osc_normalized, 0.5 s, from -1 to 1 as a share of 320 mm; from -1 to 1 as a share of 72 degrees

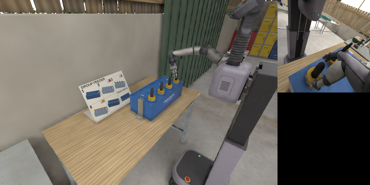R 467 -206 227, -34 -14 -93, -37 93 -1, 77, tips 12 -6 104, 20 84 105, 6 84 105, -8 35 50. Base. Camera -23 900 713, 56 -66 -50, -76 -65 0

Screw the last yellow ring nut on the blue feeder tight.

[-0.149, 0.000, 0.211, 0.000, 0.000, 0.000, -1.00, 0.001, 0.001, 0.003, 0.000, 0.000, 0.000, 0.000, 0.000, 0.000, 0.000, -0.005, 0.015, 0.000, 0.000, 0.000]
